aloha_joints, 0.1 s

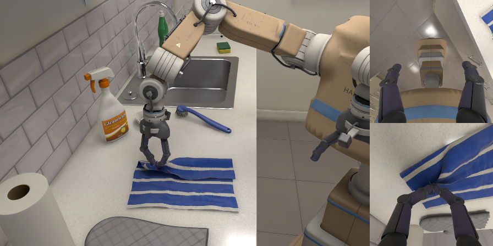R joints -50 136 23 84 -46 27 18, 457 -471 56, 15 3 -99, -34 94 -2, 0, tips 0 -6 146, 0 9 147. L joints 137 -10 -100 95 -65 43 -70, 283 -11 189, 0 0 -100, 0 -100 0, 126, tips 0 75 146, 0 -74 147. Torso joints 515. Camera 855 124 669, -55 -62 -56, -72 69 -6
[2.389, -0.167, -1.749, 1.661, -1.143, 0.751, -1.216, 1.00, 0.000, 0.075, 0.146, 0.000, -0.074, 0.147, -0.872, 2.379, 0.398, 1.470, -0.795, 0.467, 0.319, 0.00, 0.000, -0.006, 0.146, 0.000, 0.009, 0.147, 0.515]

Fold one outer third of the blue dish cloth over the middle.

[2.389, -0.167, -1.750, 1.659, -1.142, 0.752, -1.218, 1.00, 0.000, 0.075, 0.146, 0.000, -0.074, 0.147, -0.888, 2.382, 0.404, 1.457, -0.792, 0.467, 0.334, 0.00, 0.000, 0.019, 0.130, 0.000, -0.027, 0.123, 0.515]
